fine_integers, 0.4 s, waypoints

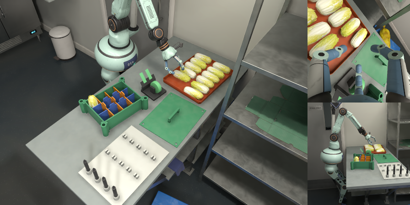R 515 -40 178, 64 10 -76, 28 -96 10, 66, tips 0 -41 147, 36 21 146, -36 20 147. Base. Camera 1125 -1049 1152, -42 53 -74, 78 63 1
51502,-3990,17758,-29103,-4704,-10814,6621,0,-4094,14676,3588,2054,14647,-3556,2049,14670,0,0,0

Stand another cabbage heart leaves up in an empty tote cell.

59558,3619,7250,-27535,-5093,-12611,6640,0,-4116,14680,3618,2062,14651,-3582,2054,14671,0,-9,0
